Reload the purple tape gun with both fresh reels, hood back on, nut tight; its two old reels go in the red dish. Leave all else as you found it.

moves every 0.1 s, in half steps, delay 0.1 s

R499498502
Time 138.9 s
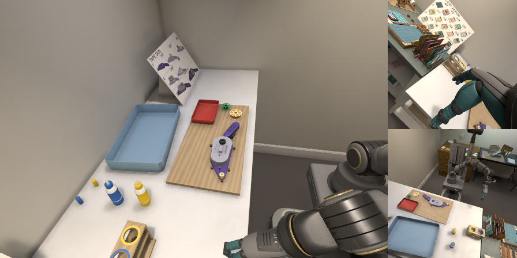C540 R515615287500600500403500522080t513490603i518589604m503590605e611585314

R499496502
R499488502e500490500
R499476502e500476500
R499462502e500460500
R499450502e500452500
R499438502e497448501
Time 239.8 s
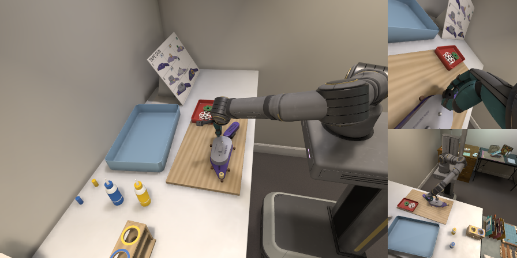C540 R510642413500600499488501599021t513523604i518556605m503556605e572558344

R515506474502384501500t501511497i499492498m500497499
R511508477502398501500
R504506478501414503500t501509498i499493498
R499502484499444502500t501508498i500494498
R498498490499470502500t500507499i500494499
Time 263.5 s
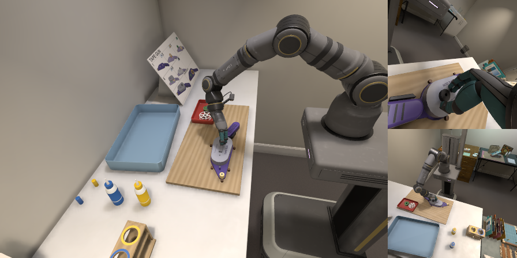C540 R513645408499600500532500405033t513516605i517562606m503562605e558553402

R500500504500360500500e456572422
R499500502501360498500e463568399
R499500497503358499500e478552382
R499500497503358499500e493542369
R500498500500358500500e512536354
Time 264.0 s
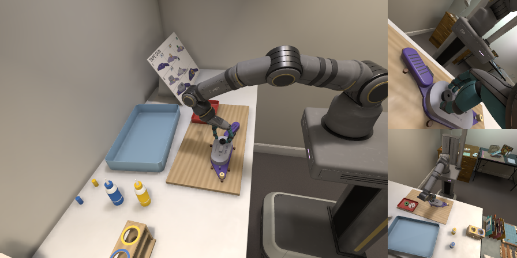C540 R513646408500600499600500491033t513516605i517562606m503562605e551565382

R500498500500358500500e529534345
R497496501500358500500e549536341
R497494501502358501500e567524350
R497492501503358504500e576510368
R499494502501358503500e586488388
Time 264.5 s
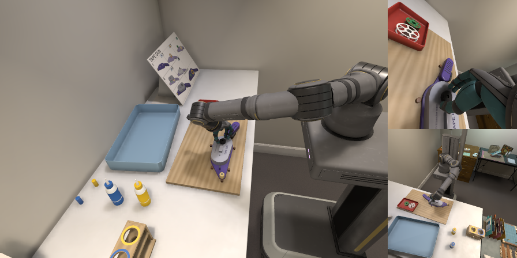C540 R513646408500600498566501575033t513516605i517562606m503562605e561571351

R501496503501358503500e583476412
R500496504501358503500
R500496504503358504500
R505502504503358504500
R507510504502366501500
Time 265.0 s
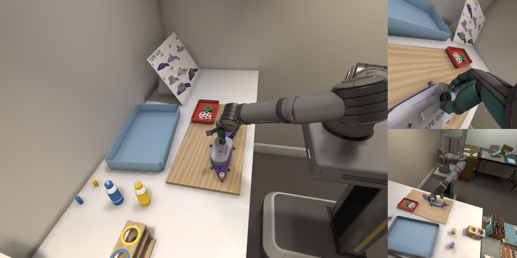C540 R513646408501600498467502594033t513516605i517562606m503562605e574556343

R505514503501382503500
R498510499502406505500
R494502495499442506500
Ri501501500
hold
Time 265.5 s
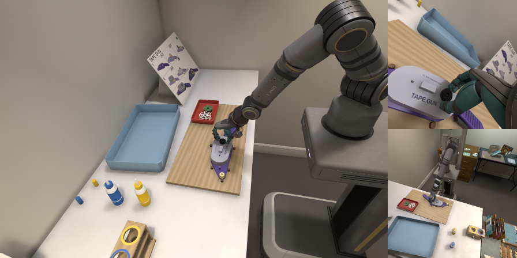C540 R513648408500600501418500557032t513516605i517561605m503562605e572535372

hold
R501500503
Rt500502500i500499500m500498500
Rt500505500i500495500m500495500
Rt500505500m500495500
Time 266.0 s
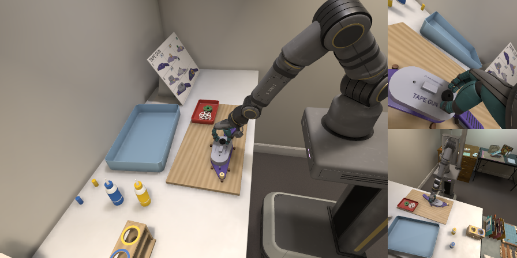C540 R513648408500600500418500557029t513518605i518560605m503560605e572535373

R501500503500500500500t500502500i500495500m500495500
Rt500502500i500499500m500500499
Rt500506498i500498499m500500499
Rt501511497i500496498m500499499
Ri500496499
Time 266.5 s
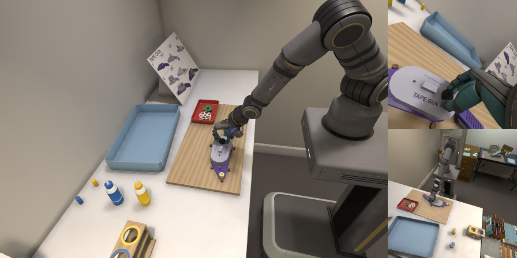C540 R513648408500600500418500557022t513522604i518556605m503557604e572535373

Rt500509498i500495499m500497500
hold
Ri499494499
Rt501510498
Rm500498500
R499500502
hold
R499502502500510500500
R503502504500536500500
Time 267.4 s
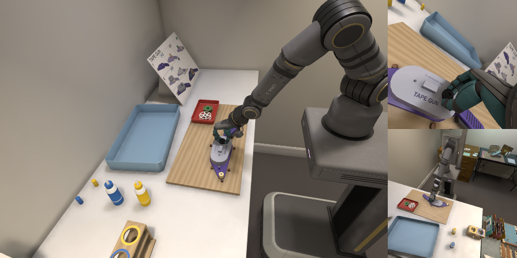C540 R513648408500600500418500558020t513522604i517555605m503554605e572535373

R505504504501568498500
R502504505501598498500e517640303
R497500501502618501500
R496500500502632501500
R496500500504638502500
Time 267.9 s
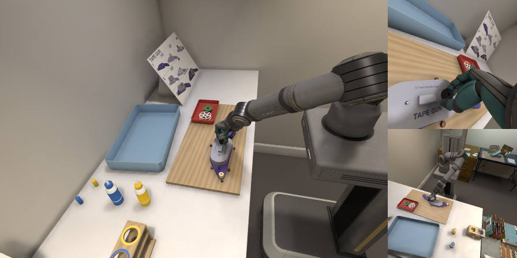C540 R513648408500600498484502599019t512522604i518554605m503553605e574561341

R497500501504640500500
R498500504503640499500t502510498i500496499m500500499
R500500504503640499500
R500500504501640498500m501498499
R500502504501642498500t504510498i500495499
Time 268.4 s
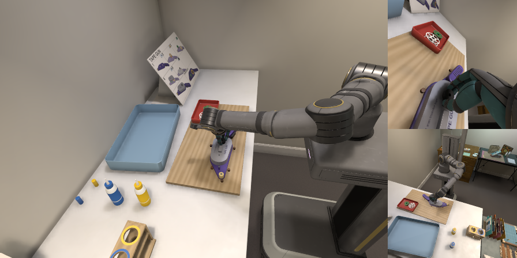C540 R513648408499600500569501572020t510523604i518555605m503555604e562579349

R500502504498642499500
R502502505498640499500t505509498m500497499
R502502505498640499500
R502502505498640499500t505509498e469480603
R502502505498640499500e480464590
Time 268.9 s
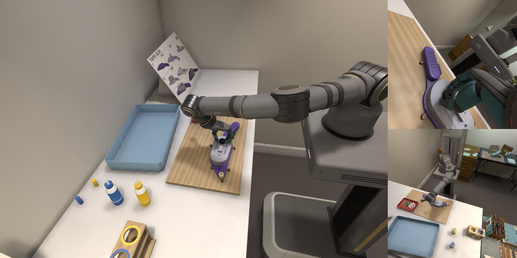C540 R513648408499600501595501468019t511523604i518555605m503555605e551579371

R500502504497642501500
R501502503497642501500
R501502503497642501500
R501502503498640499500
R501502503498640499500
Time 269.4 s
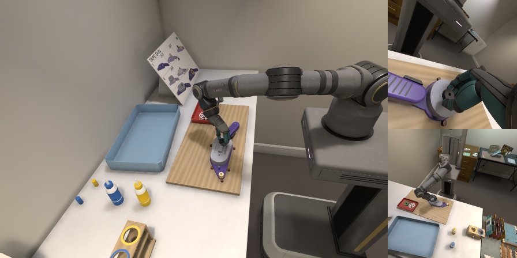C540 R513648408500600501531501405019t512523604i518555605m504556605e551569380

R497502501498642499500e518448473
R496504500498642499500t504508498
R495506502500642500500t502505498
R498506504501642498500t500504499e537444442
R499506506501642498500
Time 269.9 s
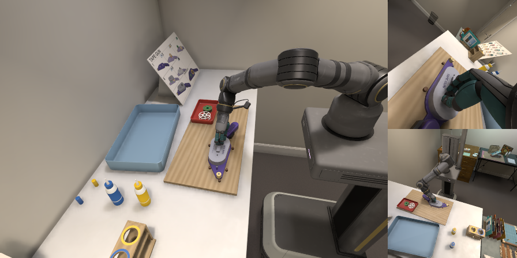C540 R513648407499600499435499424015t517527603i518553605m504558605e556557372

R501504507501642498500t497503499m500492497
R502504510501642498500e557454425
R505504509501642498500t496503499e559462429
R506504510501642498500e559466440
R507504508501642498500e551462465
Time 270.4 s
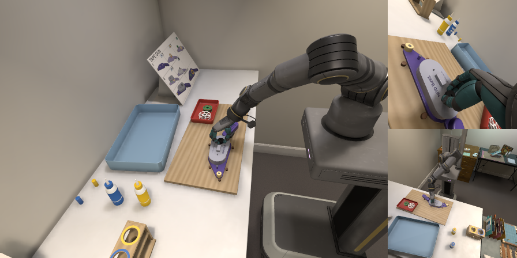C540 R512648407500600499401500517015t517527603i518553605m503557605e568547358

R509502509501638498500
R508502506503624499500t495503499m500495498
R508502506503610499500m500493498
R507502504501600498500
R507502504501596498500
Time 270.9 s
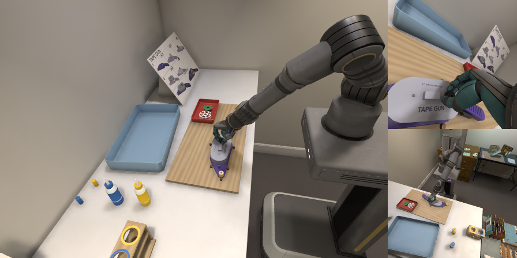C540 R512648408499600500451500587015t516526603i518552604m503557605e571541361

R508502502501596498500
R509502500499594497500t495504499m501492497
R510502498498594499500
R505502498498594499500
R505502498498594499500i500499499m500493497
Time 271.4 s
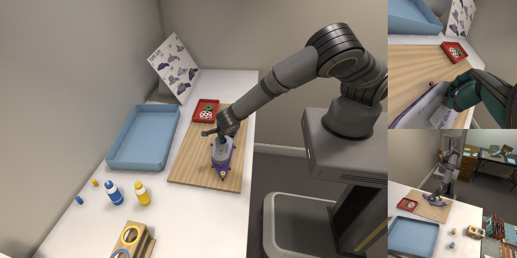C540 R512648409499600500518500598016t513526603i518551604m504557605e565547364

R504504495499594497500
R504504495499594497500
R505504494498586499500
R505502494498558499500t500504500i500500501m499492498
Rt502504500m499493498
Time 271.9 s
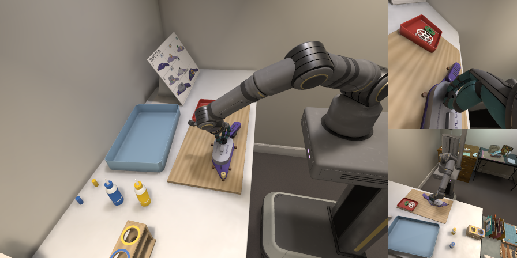C540 R513648409500600500572500569016t510526603i518551604m504558605e557556369

R503502495
Rt503503499i499501500m500494498
Rt502502499i499502500
Rt502501500i500502500m500495499
Rt500501500i500501500m500498499
R502502496500502500500t499500500i500499500m499500500
Rt499499500i501500500m500501500
R502502496t499498500i500501500m500501500
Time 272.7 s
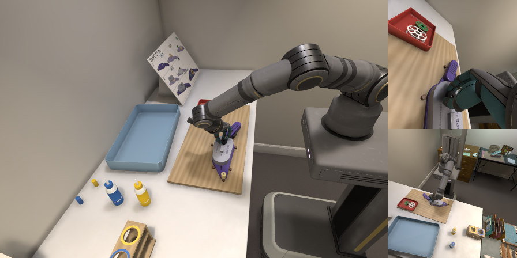C540 R513648409500600500575500566018t512526604i519553604m504560605e557557370

Rt499497500i500502500m500502500
Rt499495500i500504500m500504500
Rt500491500i500509500m499506500
Rt501490501i499509501m499506501
Rt501491501i499506501m499505501
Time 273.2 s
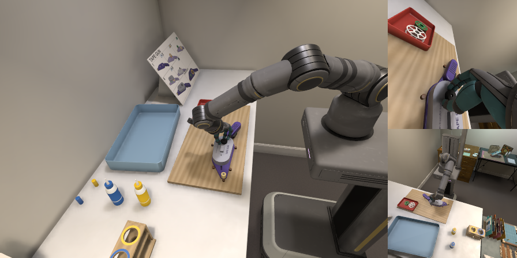C540 R513648408500600500575500566031t512519604i518561605m504565605e557557369

Rt501493501i499501501
R502502501
R510502498t501500500m500498500
R515504496t501505500i500498500m500499500
Rt500510499i500496499m500497499
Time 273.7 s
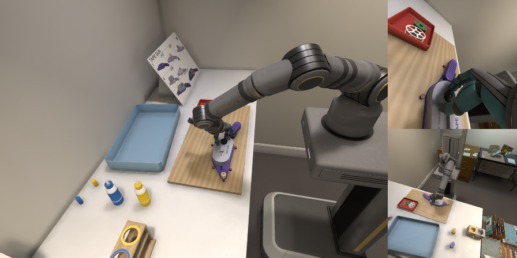C540 R514648408500600500575500566036t513514605i518561606m503565605e557556369

Rt500513498i500494498m500497499
R502502501498502499500i500496499m500497499
R502502501t499496501i500504501m500498501
Rt499493501i500506501
Rt500495501i500502501m500500501
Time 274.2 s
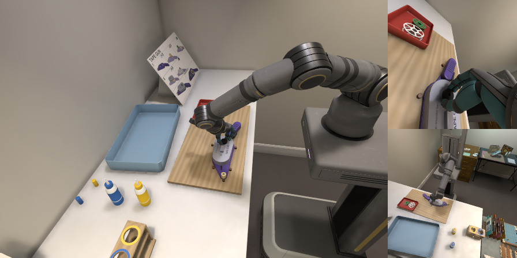C540 R515648408500600500576500566028t513520604i518560605m503562605e558556369

Rt500499500i500496500m500495500
Rm500495500
Ri500494500m500495500
Rt500503500i500498500m500500499
Rt500508499i500496499m500499499
Rt501512498i500494498m500498499
